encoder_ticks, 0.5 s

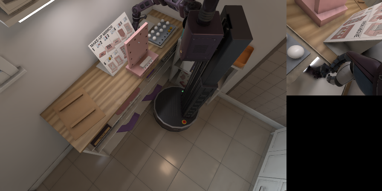R joints 72 61 -111 53 123 -52 -81, 441 -469 848, -20 -34 -92, 46 80 -39, 24, tips 12 21 104, 20 58 105, 5 57 105, -8 33 55, -18 32 50. Torso joints 744. Base. Camera 273 640 1817, 7 -43 -90, -100 -8 -4
2867,2745,787,2656,3446,1455,1127,24,12,21,104,20,58,105,5,57,105,-8,33,55,-18,32,50,744,0,0,2048

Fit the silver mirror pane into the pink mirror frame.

2877,2720,742,2652,3368,1465,1200,24,12,21,104,19,58,105,5,57,105,-8,34,55,-18,32,50,744,0,0,2048
